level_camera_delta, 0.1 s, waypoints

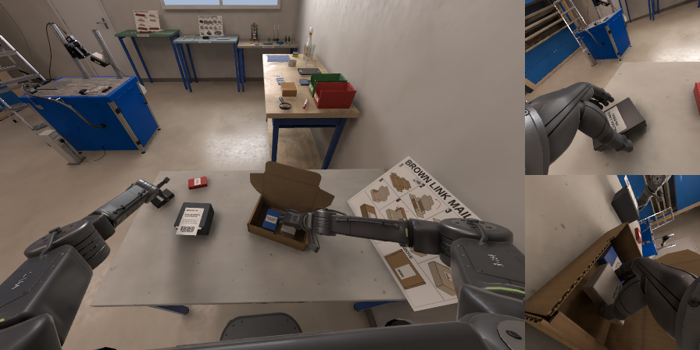R 114 659 330, 12 94 32, -94 0 35, 49, tips 13 11 105, 17 72 105, 4 72 105, -11 73 102, -23 69 92. L -471 671 483, 15 97 21, 82 0 -57, 73, tips 13 3 105, 18 -82 106, 4 -83 105, -11 -83 102, -23 -83 88. Base. Camera 700, 0 74 67, 100 0 0

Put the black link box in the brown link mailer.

R500516499500500499486t501523496i500487499m499492499r501496500 L499507500500500500491t500495501i500503500m500504500r500503500l500502501 B500500500
